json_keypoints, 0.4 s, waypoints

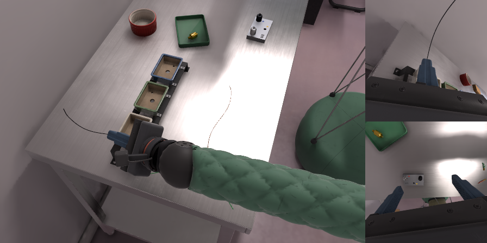R 641 7 201, 0 0 -100, 0 -100 0, 110. L 905 608 97, 84 -40 -37, -16 -83 54, 0. Camera 669 958 720, 12 -55 -83, -98 -17 -2
{"right": {"points": [641.6, 7.3, 320.9, 641.4, 72.0, 200.7, 641.3, -58.0, 201.1]}, "left": {"points": [803.7, 655.7, 140.9, 903.0, 599.6, 102.4, 906.2, 616.2, 91.7]}}

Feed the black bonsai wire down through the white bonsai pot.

{"right": {"points": [641.5, 7.3, 320.9, 641.5, 72.1, 200.8, 641.3, -57.9, 201.0]}, "left": {"points": [804.0, 656.2, 140.3, 900.5, 585.4, 111.1, 909.3, 631.3, 81.4]}}
